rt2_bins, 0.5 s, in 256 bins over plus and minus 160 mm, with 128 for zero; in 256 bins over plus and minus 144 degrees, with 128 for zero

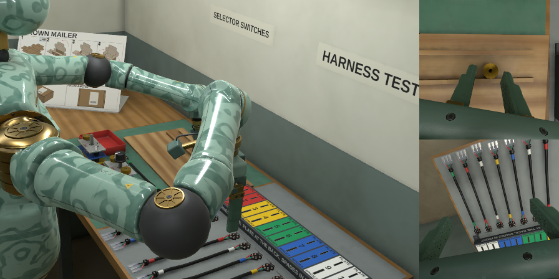R 381 -321 234, 0 0 -100, 0 100 0, 110. L 675 167 60, 36 -8 -93, -21 -98 0, 35. Base. Camera -77 -1044 764, 47 78 -41, 87 -49 6

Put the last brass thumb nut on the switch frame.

0 128 128 128 128 128 128 0 134 123 104 128 128 127 173 128 128 128
